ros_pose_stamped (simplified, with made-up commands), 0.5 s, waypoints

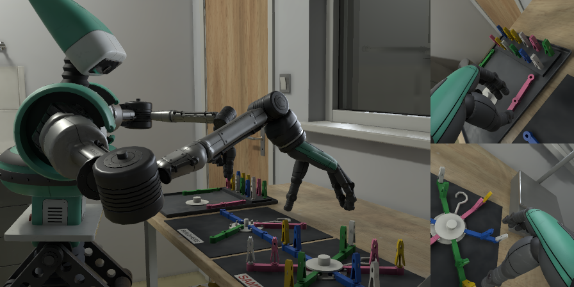R 524 -285 187, 0 0 -100, 100 0 0, 96, tips 15 -12 123, 21 106 124, 4 106 125, -13 107 122, -28 104 102. L 456 387 124, 0 -1 -100, -10 -100 1, 26, tips 15 -26 125, 24 -67 126, 6 -67 125, -10 -40 66, -21 -39 59. Base. Camera 187 -1243 441, 14 98 -13, 99 -14 -2
right_pose: {position: {x: 0.5240, y: -0.2849, z: 0.1867}, orientation: {x: -0.707, y: -0.707, z: 0.001, w: 0.001}}
right_gripper: {position: 0.0960}
right_thumb: {thumb_x: 0.0149, thumb_y: -0.0120, thumb_z: 0.1231}
right_index: {index_x: 0.0211, index_y: 0.1056, index_z: 0.1242}
right_middle: {middle_x: 0.0039, middle_y: 0.1063, middle_z: 0.1253}
right_ring: {ring_x: -0.0125, ring_y: 0.1067, ring_z: 0.1216}
right_little: {little_x: -0.0282, little_y: 0.1044, little_z: 0.1022}
left_pose: {position: {x: 0.4557, y: 0.3867, z: 0.1237}, orientation: {x: 0.999, y: -0.049, z: 0.001, w: 0.004}}
left_gripper: {position: 0.0262}
left_thumb: {thumb_x: 0.0150, thumb_y: -0.0259, thumb_z: 0.1246}
left_index: {index_x: 0.0238, index_y: -0.0672, index_z: 0.1258}
left_middle: {middle_x: 0.0062, middle_y: -0.0670, middle_z: 0.1252}
left_ring: {ring_x: -0.0102, ring_y: -0.0404, ring_z: 0.0658}
left_little: {little_x: -0.0212, little_y: -0.0393, little_z: 0.0595}
base: {forward: 0.0000, left: 0.0000, turn_left: 0.000}

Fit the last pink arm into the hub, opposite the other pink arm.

right_pose: {position: {x: 0.5239, y: -0.2849, z: 0.1866}, orientation: {x: -0.707, y: -0.707, z: 0.001, w: 0.001}}
left_pose: {position: {x: 0.4583, y: 0.4350, z: 0.0822}, orientation: {x: 0.983, y: 0.181, z: 0.003, w: 0.001}}
left_gripper: {position: 0.0263}
left_thumb: {thumb_x: 0.0152, thumb_y: -0.0255, thumb_z: 0.1246}
left_index: {index_x: 0.0237, index_y: -0.0673, index_z: 0.1258}
left_middle: {middle_x: 0.0062, middle_y: -0.0671, middle_z: 0.1252}
left_ring: {ring_x: -0.0103, ring_y: -0.0409, ring_z: 0.0654}
left_little: {little_x: -0.0215, little_y: -0.0393, little_z: 0.0589}
base: {forward: 0.0001, left: 0.0000, turn_left: 0.000}
